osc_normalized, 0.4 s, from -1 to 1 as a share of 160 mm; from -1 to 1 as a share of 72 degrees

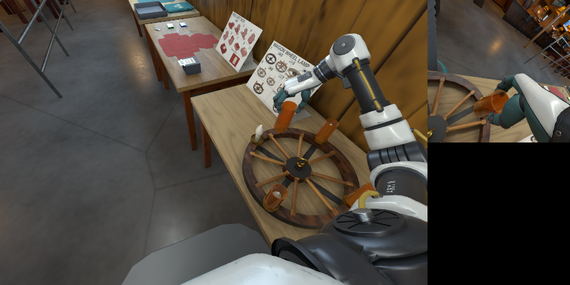R 438 -450 1081, 0 0 -100, 45 89 0, 47, tips 16 13 124, 24 75 125, 6 75 125, -10 43 56, -22 42 51. Base. Camera 70 -32 1503, 58 -21 -79, -34 -94 0

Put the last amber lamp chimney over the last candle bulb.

[0.002, 0.001, 0.000, 0.000, 0.000, 0.000, 0.34, 0.000, 0.000, 0.000, 0.000, 0.000, 0.000, 0.000, 0.000, 0.000, 0.000, 0.000, 0.000, 0.000, 0.000, 0.000, 0.273, 0.035, 0.053]
